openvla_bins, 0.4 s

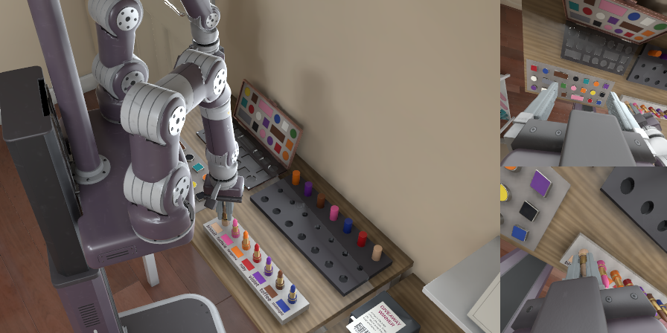R -65 122 1568, 0 71 70, 99 9 -9, 13. L -111 -217 1639, 1 70 71, 64 54 -55, 94. Base. Camera 1260, -1 -71 -71

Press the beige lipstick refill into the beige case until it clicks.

128 131 130 128 128 128 0 128 128 128 128 128 128 255 128 128 128
